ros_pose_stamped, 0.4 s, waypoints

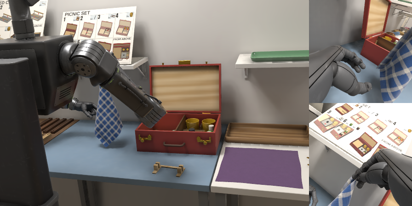R 483 -37 1167, 48 39 -79, 79 20 58, 0, tips 10 44 103, 19 41 105, 4 30 101, -9 36 47, -18 35 43. L 532 63 936, -45 -71 -54, -84 55 -2, 29, tips 13 -18 105, 20 -60 105, 5 -61 105, -9 -34 56, -18 -33 50. Base. Camera -894 -763 1468, 90 32 -29, 31 -95 -8
right_pose: {position: {x: 0.4833, y: -0.0371, z: 1.1670}, orientation: {x: 0.551, y: 0.769, z: 0.312, w: 0.086}}
right_gripper: {position: 0.0000}
right_thumb: {thumb_x: 0.0105, thumb_y: 0.0441, thumb_z: 0.1030}
right_index: {index_x: 0.0192, index_y: 0.0411, index_z: 0.1052}
right_middle: {middle_x: 0.0039, middle_y: 0.0302, middle_z: 0.1006}
right_ring: {ring_x: -0.0086, ring_y: 0.0363, ring_z: 0.0469}
right_little: {little_x: -0.0183, little_y: 0.0347, little_z: 0.0425}
left_pose: {position: {x: 0.5318, y: 0.0626, z: 0.9357}, orientation: {x: 0.413, y: -0.776, z: 0.236, w: 0.415}}
left_gripper: {position: 0.0294}
left_thumb: {thumb_x: 0.0126, thumb_y: -0.0183, thumb_z: 0.1046}
left_index: {index_x: 0.0197, index_y: -0.0600, index_z: 0.1051}
left_middle: {middle_x: 0.0052, middle_y: -0.0605, middle_z: 0.1047}
left_ring: {ring_x: -0.0085, ring_y: -0.0341, ring_z: 0.0557}
left_little: {little_x: -0.0183, little_y: -0.0328, little_z: 0.0504}
base: {forward: 0.0000, left: 0.0000, turn_left: 0.000}

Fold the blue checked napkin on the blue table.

right_pose: {position: {x: 0.4834, y: -0.0376, z: 1.1670}, orientation: {x: 0.551, y: 0.769, z: 0.313, w: 0.086}}
right_thumb: {thumb_x: 0.0154, thumb_y: 0.0616, thumb_z: 0.0949}
right_index: {index_x: 0.0159, index_y: 0.0288, index_z: 0.1004}
right_middle: {middle_x: 0.0035, middle_y: 0.0284, middle_z: 0.0997}
right_ring: {ring_x: -0.0090, ring_y: 0.0358, ring_z: 0.0465}
right_little: {little_x: -0.0177, little_y: 0.0339, little_z: 0.0432}
left_pose: {position: {x: 0.5510, y: 0.0291, z: 0.9376}, orientation: {x: 0.387, y: -0.784, z: 0.216, w: 0.434}}
left_gripper: {position: 0.0292}
left_thumb: {thumb_x: 0.0122, thumb_y: -0.0185, thumb_z: 0.1043}
left_index: {index_x: 0.0197, index_y: -0.0599, index_z: 0.1046}
left_middle: {middle_x: 0.0052, middle_y: -0.0607, middle_z: 0.1048}
left_ring: {ring_x: -0.0085, ring_y: -0.0341, ring_z: 0.0558}
left_little: {little_x: -0.0181, little_y: -0.0329, little_z: 0.0504}
